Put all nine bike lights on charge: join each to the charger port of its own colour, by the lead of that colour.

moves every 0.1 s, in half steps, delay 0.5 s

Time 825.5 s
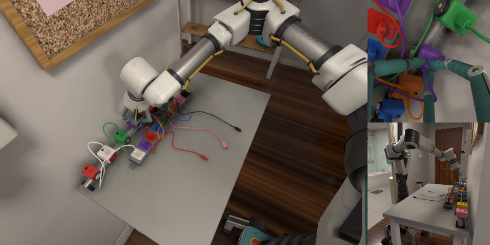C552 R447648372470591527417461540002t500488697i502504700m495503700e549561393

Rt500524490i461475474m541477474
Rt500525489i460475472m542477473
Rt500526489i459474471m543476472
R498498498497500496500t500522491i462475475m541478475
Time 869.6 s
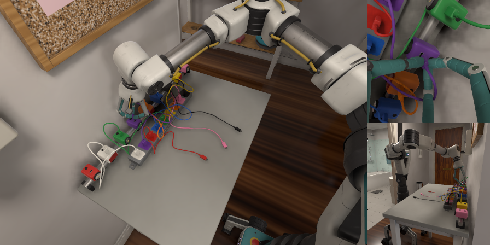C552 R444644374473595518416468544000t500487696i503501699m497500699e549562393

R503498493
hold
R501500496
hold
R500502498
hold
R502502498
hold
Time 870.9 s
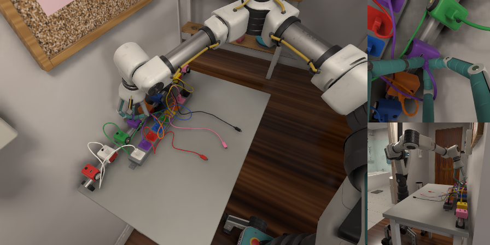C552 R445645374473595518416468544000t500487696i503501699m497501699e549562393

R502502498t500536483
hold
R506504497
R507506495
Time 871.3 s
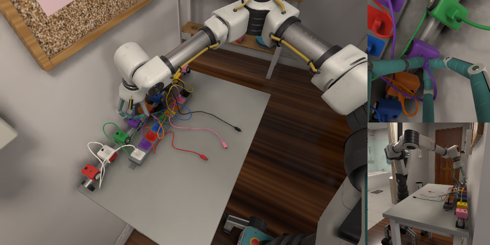C552 R445645374473595518416468544000t500487696i503501699m497501699e549562393

R509508495
R509510493500500498500
R511512492
R511514492
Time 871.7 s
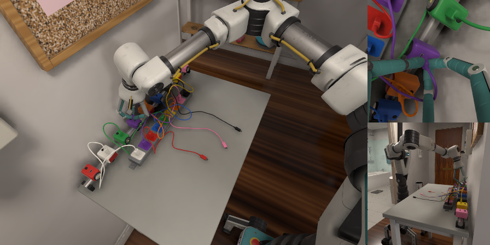C552 R445645374473595518416468544000t500487696i503501699m497501699e549562393

R513514492
R511514492497500496500
hold
hold
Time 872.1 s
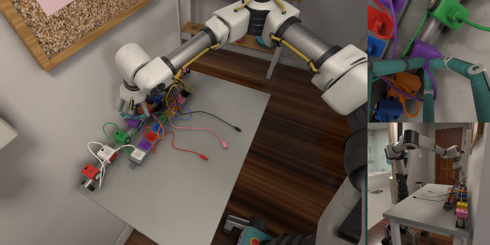C552 R445645373472594518416467544000t500488696i503501699m497501699e550562393

hold
R504512497497500494500
R502512498497500492500
R500512498497500490500
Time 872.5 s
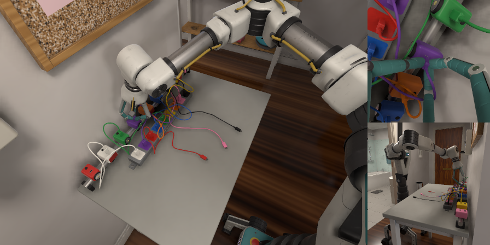C552 R446646373472595518416467544000t500488696i503502699m497502699e550563394

R498512500494500489500
R496510501494500487500
R496510501494500489500
R498510498495500491500
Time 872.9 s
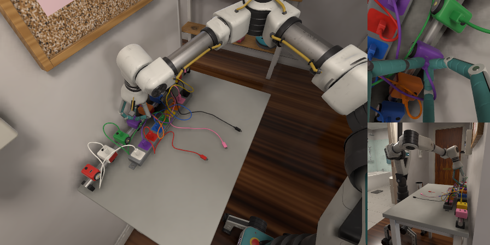C552 R446646373473595517416468544000t500488696i503502699m497502699e550563394

R500510500
hold
R502510498499500496500
hold
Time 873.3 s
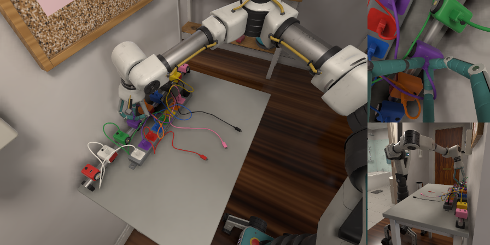C552 R445646373478596515415473545000t500488696i503501699m497501699e548563392

hold
hold
R503512495
R505516495e496504499
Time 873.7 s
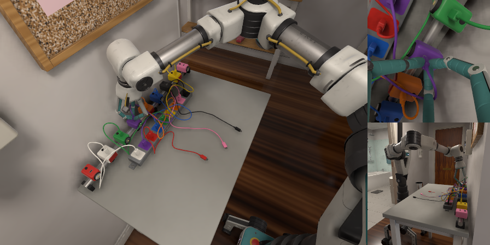C552 R445646374481597513414477546000t500488696i503502699m497501699e546563391

R505520495e496504499
R507524495497500496500
R507526493
R507530495
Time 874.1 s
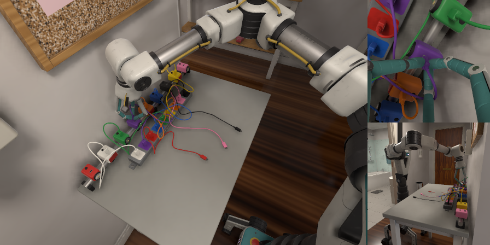C552 R445646374482597513414478546000t500488696i503502699m497501699e545563391

R507524495499500496500
R507524493t500533485
hold
hold
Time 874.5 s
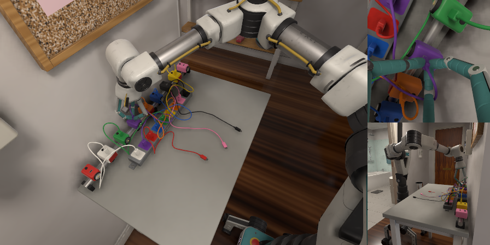C552 R445647373481597513414478546000t500488695i503502699m497502699e545562390

R507524495
hold
hold
R502510498t500529488i454471466m547472466
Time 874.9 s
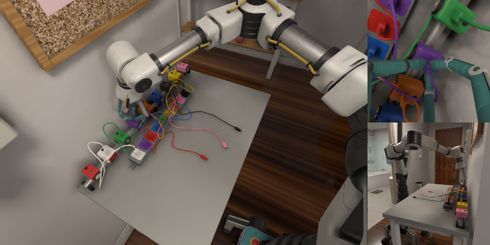C552 R445648373482598512414479546000t500490694i502503699m497503699e545563390

R496498499t500516496i475483484m526484484
R496494499t500499503i502499497m499499497
R498494498t500494504i512505500m489505500
Rt500494504m488506501
R500492498i509504502m488505502
R502486498t500499501i503502501m493504501
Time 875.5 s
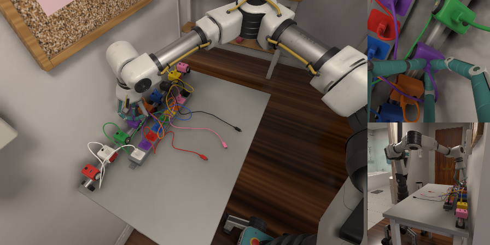C552 R445648373483598512414479546000t500490694i503503699m497503699e545563390

R502478498t500501500m495503501
R504466497
R507454495t500498500i502501500m496504501
R519442493m496503500e519472505
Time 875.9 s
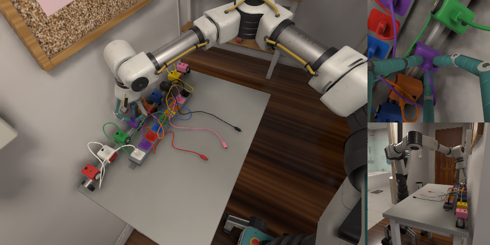C552 R445648373484598512413480546019t500482700i513508699m487507699e544563390

R533434491m497503500e530464510
R559432489498500498500m502499500
R583438488497500494500m504498500
R599448488492504487500
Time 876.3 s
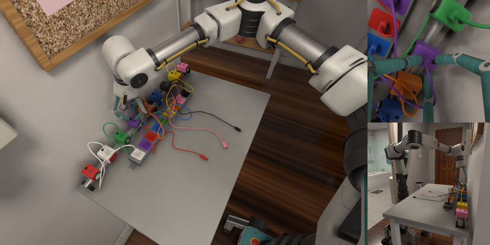C552 R445644373484598512413480546023t500483700i515509700m483509700e545561390

R605458489489506479500
R608470490484508474500e547484517
R606480493482508470500
R606486493481508468500
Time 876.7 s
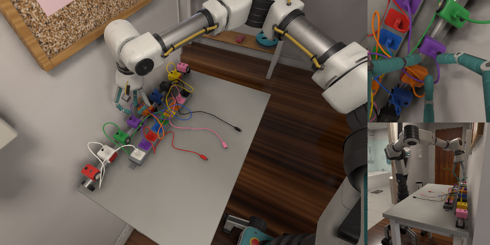C552 R451633372484598512413480546028t500480700i517510700m481511700e549556391

R606492493481508468500
R606498493479508469500
R606502493480508471500e549512519
R608506492480508471500e551514519
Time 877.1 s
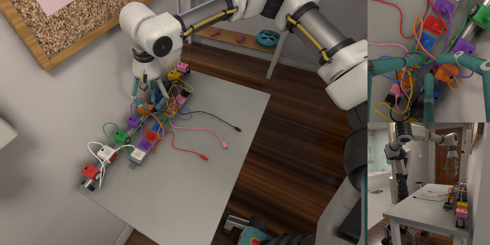C552 R470627371495600505414493550026t500480700i517510700m483510700e560552396

R608510494480508471500e551512517
R606516495480508471500
R604522495480508471500
R604528493478508471500
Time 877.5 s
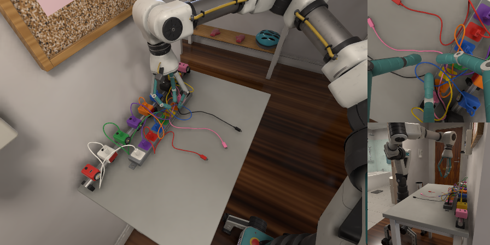C552 R489626370513599494417514554026t500480700i517510700m483510700e568552399

R604534495478508471500
R600540495478508473500
R598548496478508473500
R590556495478508473500
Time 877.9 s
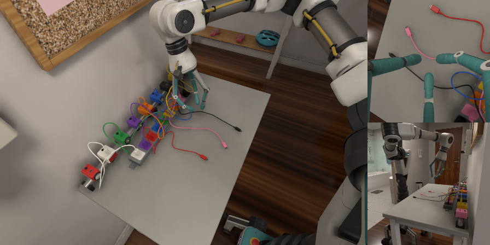C552 R509628368528594481423534554026t500480700i517510700m483510700e577554402

R584566496478508475500e531540508
R570570496480506477500
R556568496483506482500
R538560496488504488500
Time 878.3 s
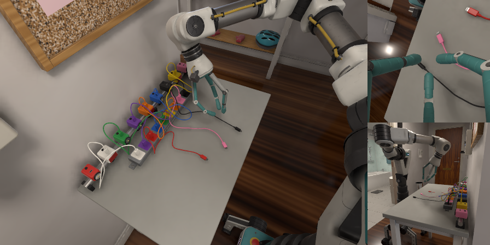C552 R527634367542585468433553552026t500480700i517510700m483510700e586560405

R526550496493502491500
R514532496
hold
hold
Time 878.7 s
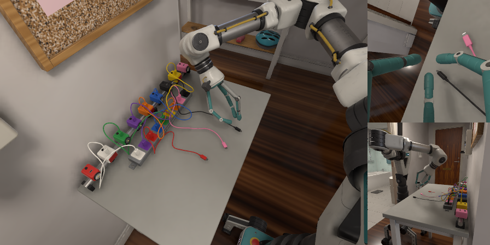C552 R542644366552573456444568547026t500480700i517510700m483510700e592566407

hold
hold
hold
R500496498
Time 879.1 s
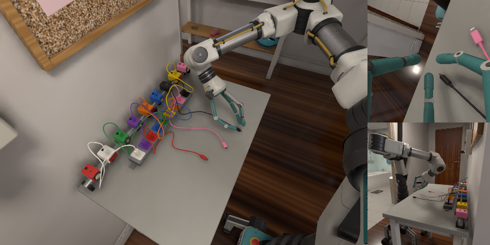C552 R546652366555568452449574545026t500480700i517510700m483510700e593571407

R498496498
hold
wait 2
R502498498
hold
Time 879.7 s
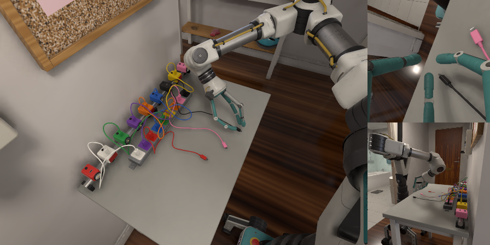C552 R546652366555568452449573545026t500480700i517510700m483510700e592571407

hold
R505504503
R508512511
R511528519
R511538521
R508544515
R505542507
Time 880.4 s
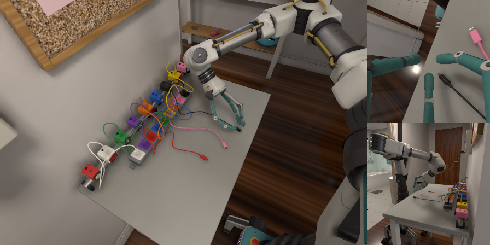C552 R546652366555568452449573545026t500480700i517510700m483510700e592571407

R502534502
R502522498
R499510496
R497504492
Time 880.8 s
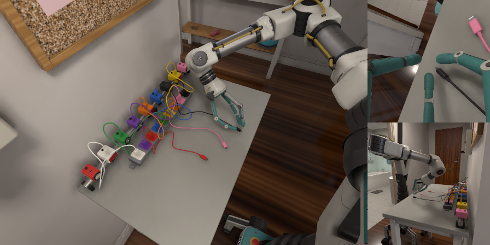C552 R548657369555568452449574545026t500480700i517510700m483510700e593573408

R495500491
R492498489
R492496489e488494498
R494496489
